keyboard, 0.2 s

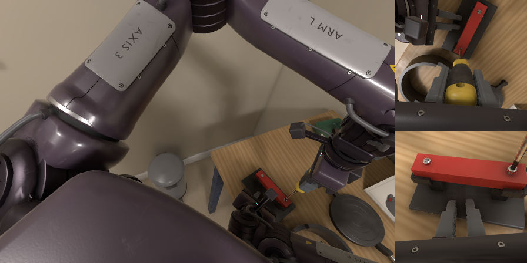R 208 624 186, 49 68 55, 74 0 -67, 13. L 265 426 168, 1 100 1, 59 -1 81, 32. Base. Camera 1508, 0 80 59, 100 0 0

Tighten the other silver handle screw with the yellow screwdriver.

L> d1 e23 x32
